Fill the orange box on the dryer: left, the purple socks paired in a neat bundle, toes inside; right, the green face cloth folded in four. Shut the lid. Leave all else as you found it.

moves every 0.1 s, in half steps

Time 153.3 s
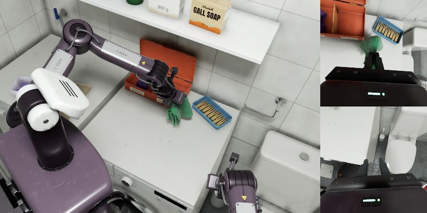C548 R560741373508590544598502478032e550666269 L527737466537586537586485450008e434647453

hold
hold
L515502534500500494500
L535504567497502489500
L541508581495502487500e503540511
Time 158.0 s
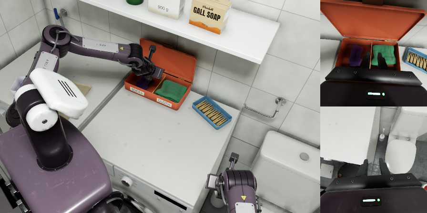C548 R560741373508590544598502478032e550666269 L505738515533571563588500453024e413659461

hold
L508514489492500503517
L523540470478500512500
L533560457466500518500
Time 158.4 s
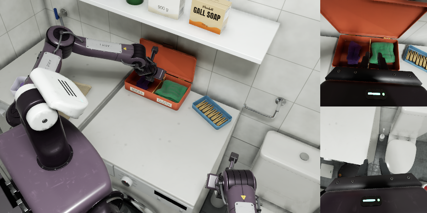C548 R560741373508590543598502478032e550666269 L508743513530577557589499453031e418660461

L539566451464500521500
L539566451464500521500
L536566451464498521500
L525548460472498515500
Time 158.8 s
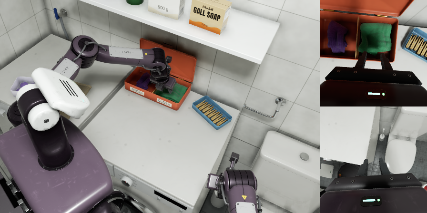C548 R560741373508590543598502478032e550666269 L517758503517593533589500454041e439667456

L511520477
L498502496497500500500
hold
hold
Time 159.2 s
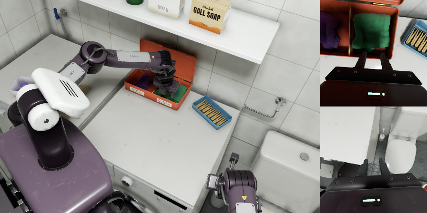C548 R560741373508590544598502478032e550666269 L518761500514595527589500454041e443669454

L498510496503498508493
L500524492503498514500
L503534494502500510500
L502538504503500503500
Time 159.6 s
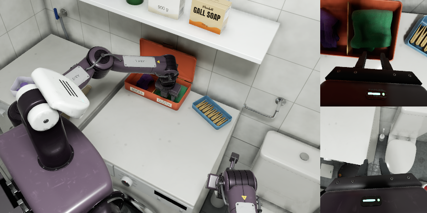C548 R561741373508590544597502478032e550666269 L519765499508596528589506455035e450672450

L499538510
L496538513
L497540511
L499544510
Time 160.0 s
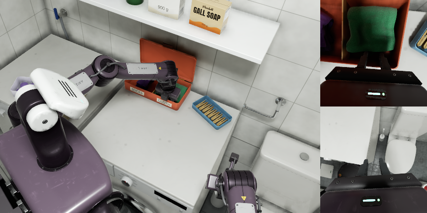C548 R560741373508590544598502478032e550666269 L520774502508595529589506455034e454679447

L499526504500500500467
hold
hold
hold
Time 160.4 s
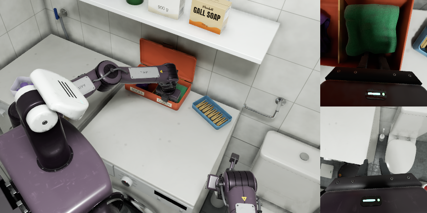C548 R560741372508590544598502478032e550666269 L520776503508595530589507456023e456682445

hold
hold
hold
hold
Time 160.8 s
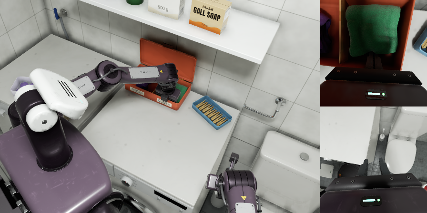C548 R560741373508590544598502478032e550666269 L520776503507595530589507456003e456682445

hold
L506500494496502493500
L514490491494504486500
L521488487493504482500
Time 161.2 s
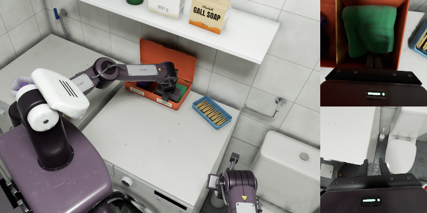C548 R561741373508590543597502478032e550666269 L522775502514595527589501454002e453681447

L527490484492502479500
L528494482494502480500
L524496484494502483500
L515498490497502489500
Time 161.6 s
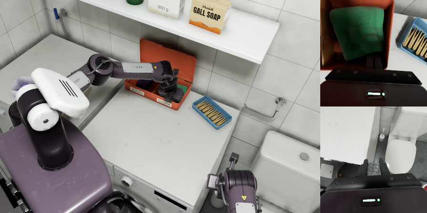C548 R560741373508590544598502478032e550666269 L528774499526594523587487453002e448680450

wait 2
L497498497
hold
L497498497499500499512
hold
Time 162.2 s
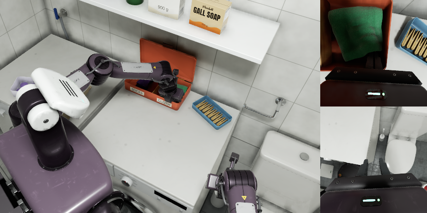C548 R560741373508590544598502478032e550666269 L529774499527594523587486453002e448680451

hold
hold
hold
hold
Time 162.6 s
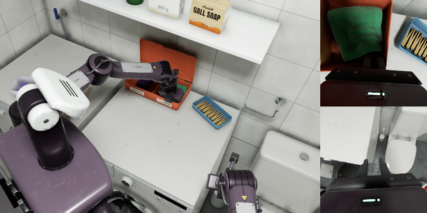C548 R560741373508590544598502478032e550666269 L529774499527594522587486453014e447680451

L487478496
L480456492
L474442492
L470440496501500501536e473458516
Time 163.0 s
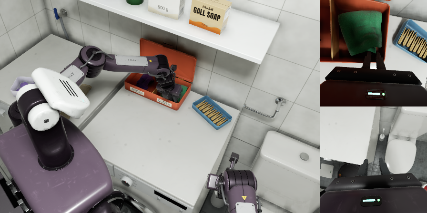C548 R560741373508590544598502478032e550666269 L525765498528593523587486453014e441675455

L469434509507500498500
L465432522517498497500
L454430539531496494500
L446426553544496489500
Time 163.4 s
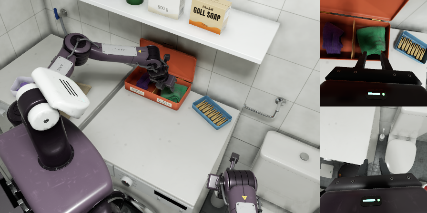C548 R561741373508590544598502478032e550666269 L518752503529589535587490452040e429665459

L443426559549494489500
L446432556548494491500
L470456535530496492500
L489486512511498497500
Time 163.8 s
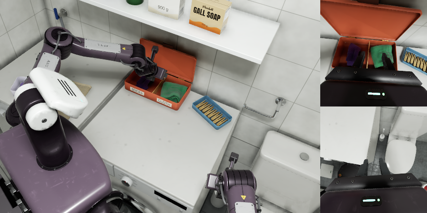C548 R560741373508590544598502478032e550666269 L508738514534571562589498454050e415661461

hold
hold
hold
L497498497
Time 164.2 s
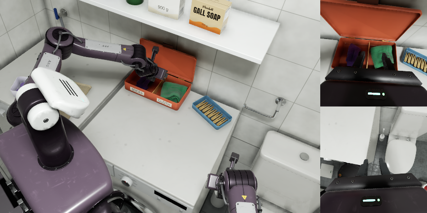C548 R560741373508590543598502478032e550666269 L508738514533571563589499454050e415661461

L514510491493502502460e531500497
L543536481479502505460e566512492
L565554473470504508460e590526487
L571560469468504508460e596532478
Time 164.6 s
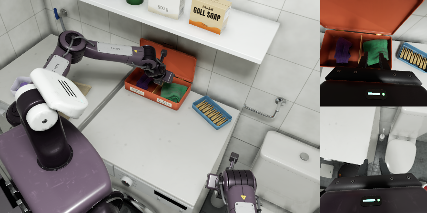C548 R560741373508590544598502478032e550666269 L516746511532579552588496453032e426663460

L567556470469504506468
L559556473472502506500
L543554481479502505500
L527552492490502502500
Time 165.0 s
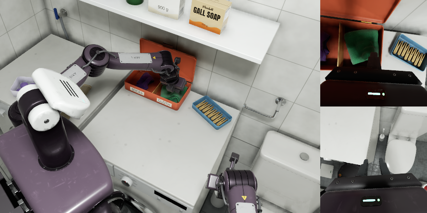C548 R560741373508590544598502478032e550666269 L531760505528590533587490452000e445672453

L510548504
L497544509
L486536512
L475528512
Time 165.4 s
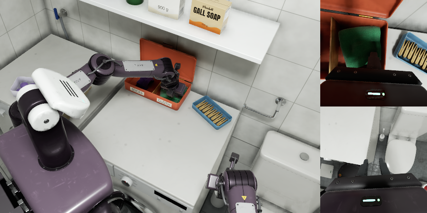C548 R560741373508590544598502478032e550666269 L531769507529590533587490452000e449679450

L466516512499500499500
L459508514497500500500
L455502515497500503500
L455500515497500503500
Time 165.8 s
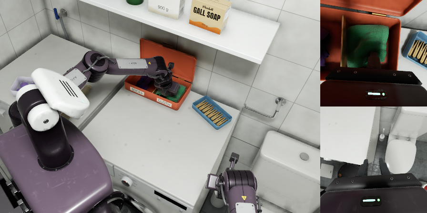C548 R560741373508590544598502478032e550666269 L523771510528591531587490452000e444679453

L459488511496500502500
L465466508
L470446505503500500500
L470436502506500500500
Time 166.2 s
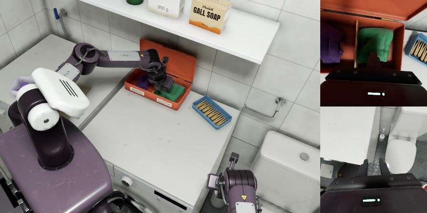C548 R560741373508590543598502478032e550666269 L516763512528591531587490452000e435674457

L465426505514498497500
L459416511531496491500e427452518
L451412514542496488500
L448410514545496488500
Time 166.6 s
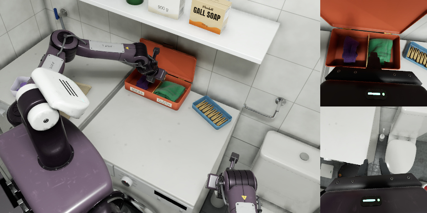C548 R560741373508590544598502478032e550666269 L506745515532579553588496453000e418664461

L459430511537496491500
L482464505
hold
hold
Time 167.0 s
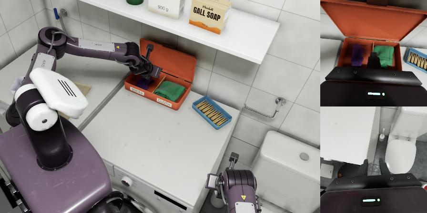C548 R560741373508590543598502478032e550666269 L503738516533571562589499454000e409661461

hold
hold
hold
hold
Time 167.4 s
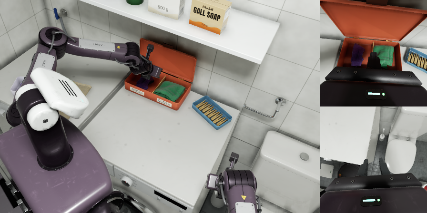C548 R560741373508590544598502478032e550666269 L503738516533571562589499454000e409661461

L499498499
hold
hold
hold
L505484513513500493540
